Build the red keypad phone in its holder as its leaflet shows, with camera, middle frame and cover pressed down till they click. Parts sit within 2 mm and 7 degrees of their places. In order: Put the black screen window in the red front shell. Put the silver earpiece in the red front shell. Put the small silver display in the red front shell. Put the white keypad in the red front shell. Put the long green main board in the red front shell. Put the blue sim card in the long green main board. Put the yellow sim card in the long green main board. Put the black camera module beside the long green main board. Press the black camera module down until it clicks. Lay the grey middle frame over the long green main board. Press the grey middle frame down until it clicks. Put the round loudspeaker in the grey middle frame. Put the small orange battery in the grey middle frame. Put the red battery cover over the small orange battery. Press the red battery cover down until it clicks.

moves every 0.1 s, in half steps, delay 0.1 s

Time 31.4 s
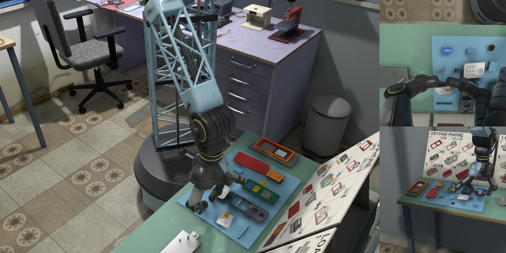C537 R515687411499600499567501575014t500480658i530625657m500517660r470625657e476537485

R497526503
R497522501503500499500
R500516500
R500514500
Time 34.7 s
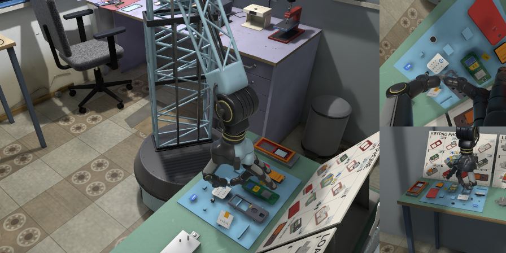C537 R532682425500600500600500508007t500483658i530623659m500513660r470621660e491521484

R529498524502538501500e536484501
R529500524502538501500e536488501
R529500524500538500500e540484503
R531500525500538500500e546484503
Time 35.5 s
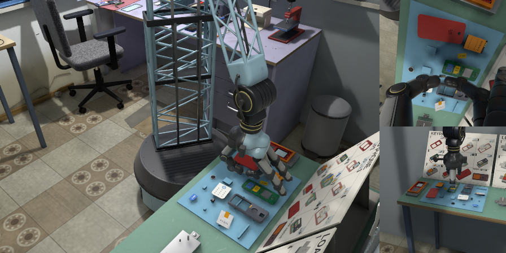C537 R544682436500600500588500453007t500483658i530623659m500513660r470621660e508514485

R529500524499536502500
R529500524499538502500
R531498525500538500500
R532498523500538500500
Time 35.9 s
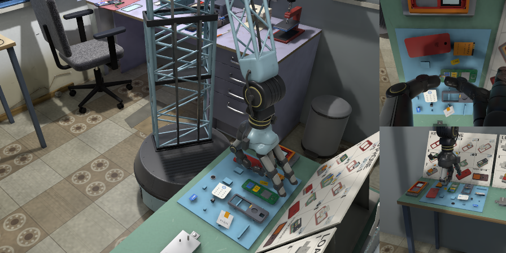C537 R551682441500600500572500430007t500483658i530623659m500513660r470621660e519511487

R529500524500538500500
R531500525500538500500
R531500525500538500500
R530500527502538501500
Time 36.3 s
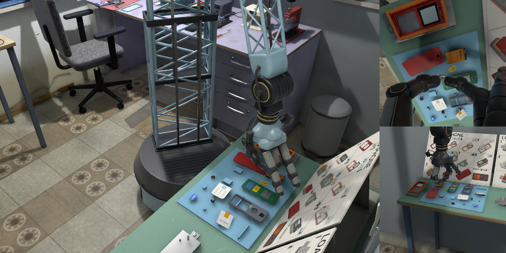C537 R558682446500600500549500413007t500483658i530623659m500513660r470621660e528509489

R529500524502538501500
R530500522500538500500
R529500524500538500500
R530498527500538500500
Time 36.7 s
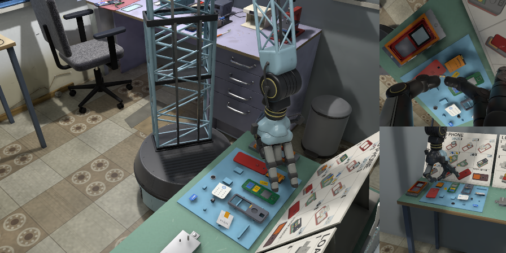C537 R565682452500600500519500402007t500483658i530623659m500513660r470621660e540507493

R529500524499538502500
R531500525499538502500
R531500525500536500500
R531500525500536500500
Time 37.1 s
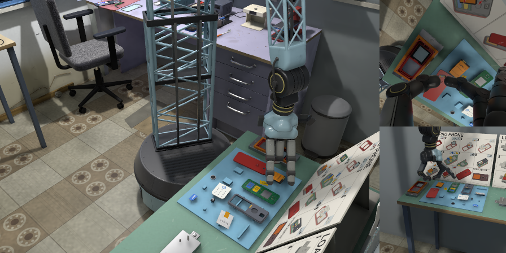C537 R571682457500600500491500400007t500483658i530623659m500513660r470621660e550506497

R529500524500538500500
R531500525500538500500
R529502524500538500500
R526504521500538500500
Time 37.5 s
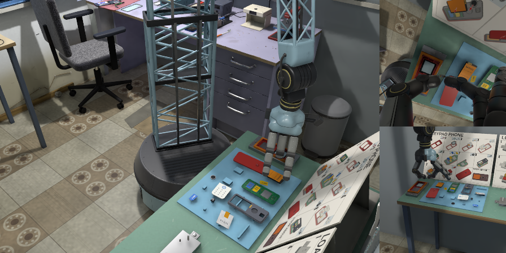C537 R577682462500600500467500406007t500483658i530623659m500513660r470621660e556506500

R525510518500536500500
R524520520499532502500
R522528519499528502500
R519532516497522501500
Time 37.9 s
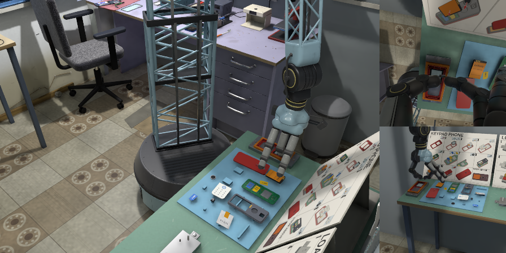C537 R582685466500600500444500417007t500483658i530623659m500513660r470621660e564507504

R513528510497516501500
R504518506
hold
hold
